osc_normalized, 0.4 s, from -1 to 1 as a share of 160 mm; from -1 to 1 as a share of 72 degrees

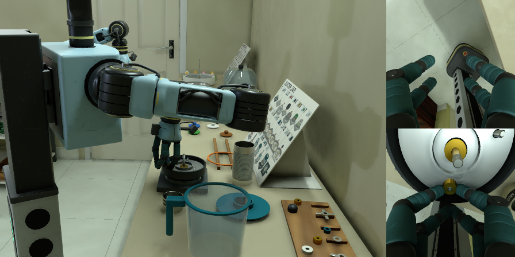R 259 -47 71, -15 1 -99, -8 -100 0, 12, tips 18 -15 130, 19 14 130, -19 4 131, -19 -6 130. L 288 392 215, 0 0 -100, 47 -88 1, 42, tips 18 29 131, 19 -29 131, -19 -29 131, -19 29 131. Base. Camera -199 -992 521, 48 82 -31, 87 -50 2

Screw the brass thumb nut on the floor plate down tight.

[0.002, 0.000, -0.001, 0.000, 0.000, 0.000, 0.60, -0.002, -0.136, 0.048, 0.000, 0.182, 0.079, 0.000, 0.195, 0.098, 0.000, -0.194, 0.090, 0.000, 0.000, 0.000, 0.000, 0.000, 0.000, 0.24, 0.000, 0.000, 0.000, 0.000, 0.000, 0.000, 0.000, 0.000, 0.000, 0.000, 0.000, 0.000, 0.000, 0.000, 0.000]
